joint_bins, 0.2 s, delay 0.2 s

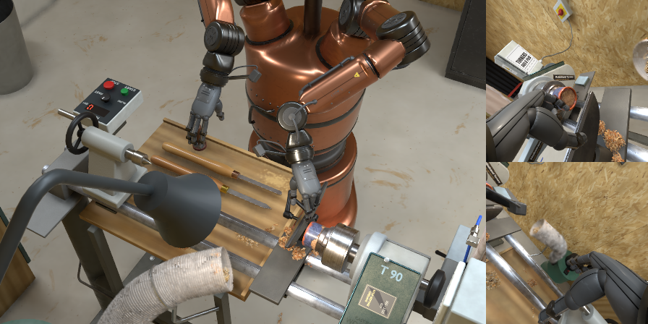R joints -18 38 13 87 117 -45 -117, 571 19 358, 0 0 -100, 100 0 0, 81, tips 13 -10 103, 18 89 104, 3 90 105, -11 90 102. L joints 31 48 45 95 -109 69 118, 607 274 254, 21 0 -98, -55 -82 -12, 31, tips 13 -9 104, 13 -70 105, 5 -37 62, -8 -34 55. Torso joints 131. Camera 1360 607 1370, -55 -35 -76, -50 86 -4

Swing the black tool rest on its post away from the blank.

128 128 128 128 128 128 128 255 128 128 128 128 128 128 128 128 128 128 128 128 130 132 124 132 121 125 135 99 128 128 128 128 128 128 128 128 128 128 128 128 128
